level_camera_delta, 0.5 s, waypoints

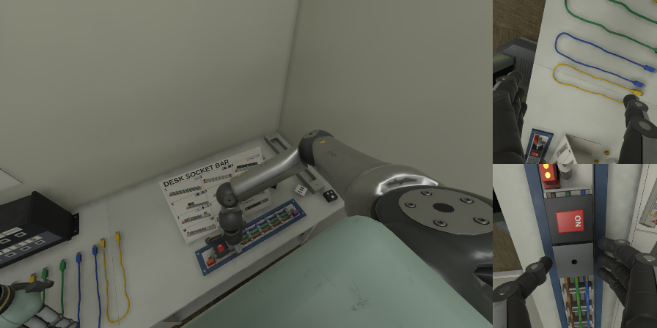R -53 788 255, -3 100 2, -49 -3 87, 60, tips 0 -39 145, 23 38 147, 0 38 146, -23 38 146. L -503 628 32, 1 100 0, -71 1 70, 126, tips 0 76 145, 23 -74 147, 0 -74 147, -23 -74 147. Base. Head -30 50. Camera 838, 0 77 64, 100 0 0

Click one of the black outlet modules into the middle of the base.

R515468507500495500512t500494500i500506500m500506500r500506500 L500500500500500500500i500500500m500500500r500500500 B500500500
